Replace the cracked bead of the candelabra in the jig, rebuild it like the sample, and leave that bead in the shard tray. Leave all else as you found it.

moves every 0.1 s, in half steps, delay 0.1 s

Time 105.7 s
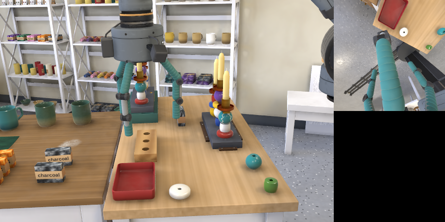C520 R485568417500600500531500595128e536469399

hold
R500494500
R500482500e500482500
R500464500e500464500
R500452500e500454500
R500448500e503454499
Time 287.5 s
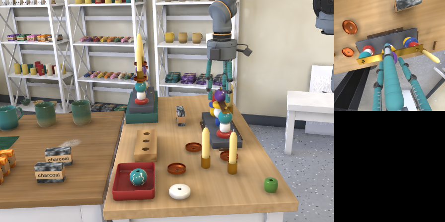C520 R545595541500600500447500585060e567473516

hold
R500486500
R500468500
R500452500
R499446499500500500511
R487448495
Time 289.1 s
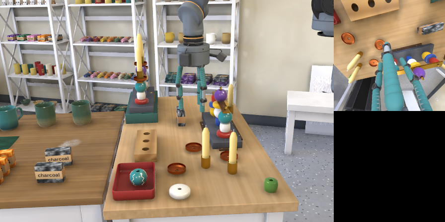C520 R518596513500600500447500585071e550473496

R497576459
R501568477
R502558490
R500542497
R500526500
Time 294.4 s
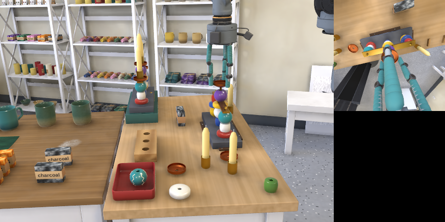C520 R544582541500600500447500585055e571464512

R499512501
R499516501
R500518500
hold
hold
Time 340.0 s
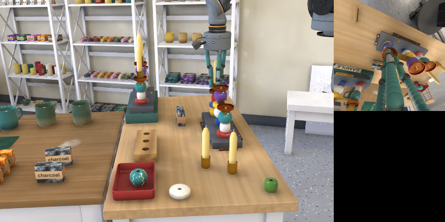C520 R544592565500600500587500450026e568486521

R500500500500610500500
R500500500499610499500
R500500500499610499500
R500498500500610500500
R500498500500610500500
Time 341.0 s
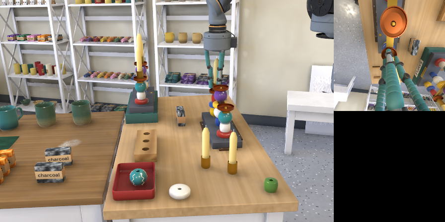C520 R544592565500600500432500427026e567491518

hold
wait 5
R500498500500482500510
R500498500500458500500
R500498500500428500500e500498500
R501500499500404500500
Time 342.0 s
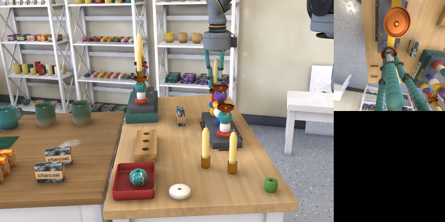C520 R544592565500600500438500422028e567490518

R499502499500392500500
R500500500500388500500
R501500501500388500500
R500500500501390501500
R500500500500388503500
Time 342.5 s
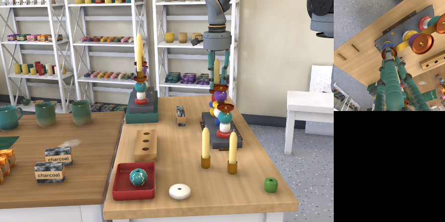C520 R544592565500600500534500406036e567488520

R500500500499388501500
R500500500500390500500
R500500500500390500500
R500500500500388500500
R500500500500388500500
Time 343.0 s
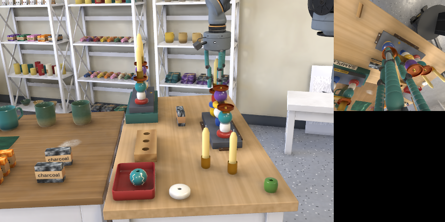C520 R544592565500600500596500471036e568485522

R500500500499390501500
R500500500499390501500
R501500499500390500500
R500500500500388500500
R500500500500388500500
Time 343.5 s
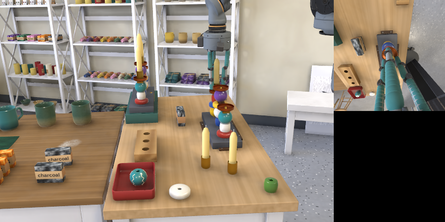C520 R544592565500600500567500574036e569483524

R500500500499388501500
R500500500499388501500
R500500500500390500500
R500500500500390500500
R500500500500388500500
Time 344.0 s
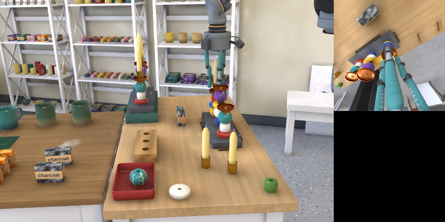C520 R544592565500600500480500598036e571482526

R501500501500388500500
R500500500499394501485
R500500500499416501500
R500500500500450500500
R500500500500516500500
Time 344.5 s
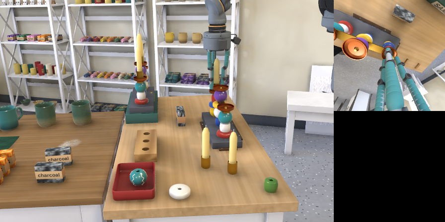C520 R544592565500600500405500531031e573482528

R500500500500574500500
R500500500500600500500
R500500500500604500494
R500500500500606500500e490502493
R500500500500606500500
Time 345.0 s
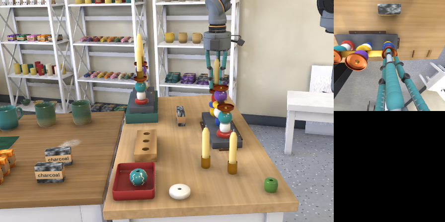C520 R544592565500600500437500578026e572482527

R500500500500606500500
R500500500499604499500
R500500500499604499500
R500500500500604500500
R500500500500606500500
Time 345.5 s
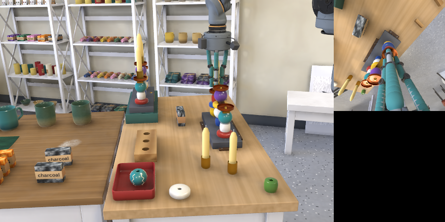C520 R544592565500600500529500596026e570483525

R500500500499606499500
R500500500499606499500
R500500500500604500500
R500500500500604500500
R500500500499604499500
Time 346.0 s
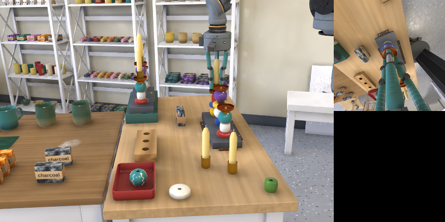C520 R544592565500600500596500530026e569484523

R500500500499606499500e495514489
R500500500500606500500
R500500500500606500500
R500500500499604499500
R500500500499604499500
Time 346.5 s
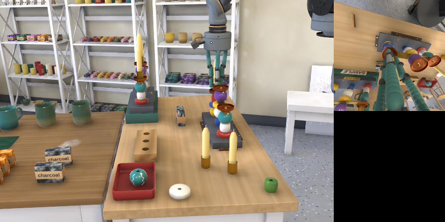C520 R544592565499600500578500437026e568486521

R500500500500604500500
R500500500501606499500
R500500500499604499500
R500500500499590499500
R500500500500570500500
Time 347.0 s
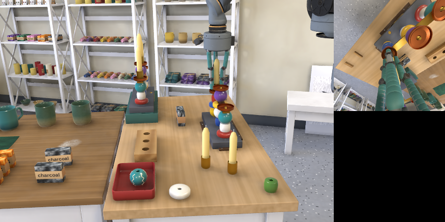C520 R544592565500600500493500400026e567489519

R500500500500540500500
hold
hold
hold
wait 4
R500500500500546500500
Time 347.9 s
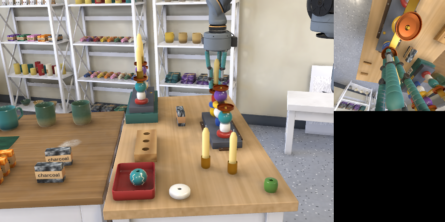C520 R544592565500600500461500408026e567490518

R500500500500584500500
R500500500499566499500
hold
R500500500500506500500
hold
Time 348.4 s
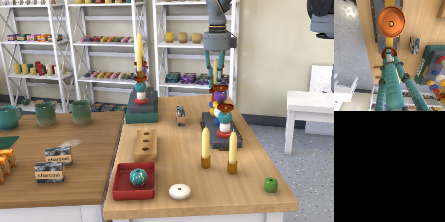C520 R544592565500600500428500430026e567491518

hold
R500500500500502500515
hold
hold
hold
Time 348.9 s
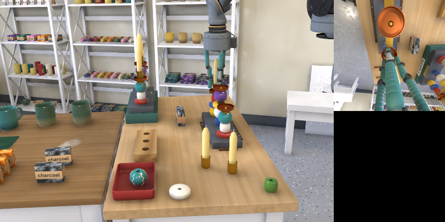C520 R544592565500600500428500431034e567491518

hold
hold
R500482500
R500462500
R500446500
R500440497
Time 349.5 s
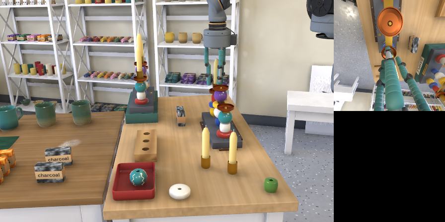C520 R544588565500600500428500431041e567488517

R500438500
R500438500
R500436500
R501436499
R501436499
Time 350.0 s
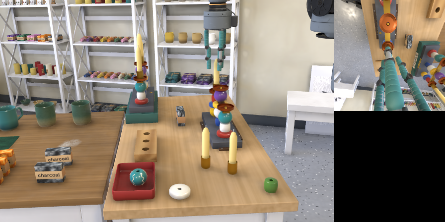C520 R544571565500600500428500431041e569479514

R499440499500496500500
R497450491500478500500
R495462477499454501500
R491478456499424499500
R487492435500400500500
